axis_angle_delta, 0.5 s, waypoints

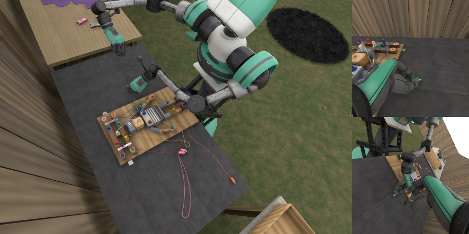R 454 -345 224, 19 8 -98, -39 92 0, 11, tips 22 31 124, 21 63 126, 5 50 120, -9 33 67, -20 34 60. L 460 -247 33, 23 -50 -83, -91 -42 0, 2, tips 21 -34 126, 20 -58 127, 5 -44 116, -9 -33 67, -20 -34 60. Base. Camera 671 409 928, -34 -33 -88, -83 55 12

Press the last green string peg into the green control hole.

right position: 0.0 0.1 0.1; rotation: 0.32 -0.05 0.95 0.4; gripper: 1.1; thumb: 0.0 0.0 0.0; index: 0.0 0.0 0.0; middle: 0.0 0.0 0.0; ring: 0.0 0.0 0.0; little: 0.1 0.0 0.0
left position: 1.3 7.5 11.0; rotation: 0.71 0.05 -0.70 54.7; gripper: 0.0; thumb: 0.2 -1.0 -0.2; index: 0.0 0.5 -0.2; middle: 0.0 0.0 0.0; ring: 0.0 0.0 0.1; little: 0.1 0.0 0.0
base: 0.0 0.0 0.0
